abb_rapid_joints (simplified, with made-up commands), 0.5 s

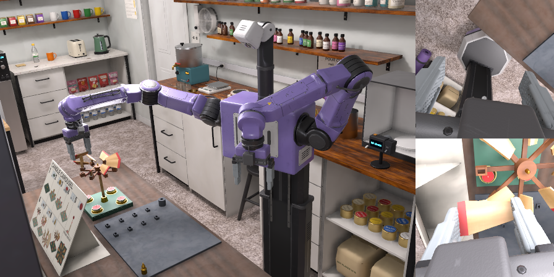R joints 136 65 33 56 -33 -110 116, 490 -629 290, -1 0 -100, -99 14 2, 63. L joints 166 28 29 114 -9 -84 77, 424 183 358, 0 0 -100, 25 -97 0, 94. Torso joints 833. Base. Camera 1396 832 987, -71 -60 -38, -62 78 -7
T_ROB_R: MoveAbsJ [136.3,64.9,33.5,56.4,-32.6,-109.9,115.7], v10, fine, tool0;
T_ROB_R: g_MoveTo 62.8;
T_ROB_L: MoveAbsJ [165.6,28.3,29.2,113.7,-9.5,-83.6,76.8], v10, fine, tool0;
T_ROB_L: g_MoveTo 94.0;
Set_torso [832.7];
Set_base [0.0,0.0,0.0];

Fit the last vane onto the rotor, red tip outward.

T_ROB_R: MoveAbsJ [129.4,66.9,34.6,53.7,-35.8,-102.7,115.9], v150, fine, tool0;
T_ROB_R: g_MoveTo 51.8;
T_ROB_L: MoveAbsJ [165.6,28.4,29.2,113.7,-9.5,-83.6,76.8], v10, fine, tool0;
Set_base [0.1,0.0,0.0];
